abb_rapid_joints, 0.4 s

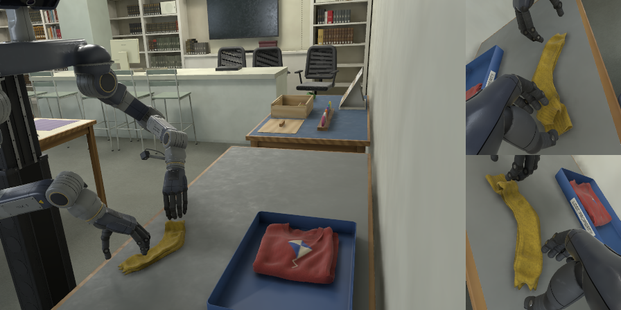R joints -26 -16 18 119 23 -72 -31, 346 -116 57, -2 -1 -100, 77 64 -2, 74, tips 15 2 124, 21 91 125, 4 91 126, -12 92 121, -28 91 108. L joints 76 51 -113 107 68 -52 -37, 362 122 54, 0 -2 -100, -35 94 -2, 41, tips 15 -19 124, 21 -75 126, 4 -75 125, -13 -75 122, -27 -77 109. Torso joints 639. Base. Camera 912 -809 599, -32 89 -32, 95 32 -5
T_ROB_R: MoveAbsJ [-26.1,-15.7,18.2,118.7,23.1,-72.4,-30.8], vmax, fine, tool0;
T_ROB_R: g_MoveTo 74.1;
T_ROB_R: Set_thumb [14.8,2.1,124.2];
T_ROB_R: Set_index [20.9,91.3,125.0];
T_ROB_R: Set_middle [3.8,91.0,125.5];
T_ROB_R: Set_ring [-12.4,91.9,121.4];
T_ROB_R: Set_little [-27.6,90.9,108.1];
T_ROB_L: MoveAbsJ [76.3,50.8,-112.7,107.0,67.9,-51.9,-36.6], vmax, fine, tool0;
T_ROB_L: g_MoveTo 40.9;
T_ROB_L: Set_thumb [15.2,-19.0,124.3];
T_ROB_L: Set_index [21.2,-74.6,125.6];
T_ROB_L: Set_middle [4.0,-75.1,125.1];
T_ROB_L: Set_ring [-12.6,-75.0,122.0];
T_ROB_L: Set_little [-27.3,-77.3,108.9];
Set_torso [639.3];
Set_base [0.0,0.0,0.0];

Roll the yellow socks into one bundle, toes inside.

T_ROB_R: MoveAbsJ [-27.5,-18.5,12.0,120.8,8.8,-66.9,-8.3], vmax, fine, tool0;
T_ROB_R: Set_thumb [14.9,2.2,124.2];
T_ROB_R: Set_index [20.8,91.5,125.0];
T_ROB_R: Set_middle [3.9,91.0,125.4];
T_ROB_R: Set_ring [-12.3,92.2,121.3];
T_ROB_R: Set_little [-27.6,91.1,108.1];
T_ROB_L: MoveAbsJ [77.8,50.8,-113.7,106.7,69.1,-50.9,-39.1], vmax, fine, tool0;
T_ROB_L: g_MoveTo 41.2;
T_ROB_L: Set_thumb [15.3,-18.7,124.3];
T_ROB_L: Set_index [21.1,-74.3,125.6];
T_ROB_L: Set_middle [4.0,-75.2,125.0];
T_ROB_L: Set_ring [-12.6,-75.1,121.9];
T_ROB_L: Set_little [-27.0,-77.1,108.9];
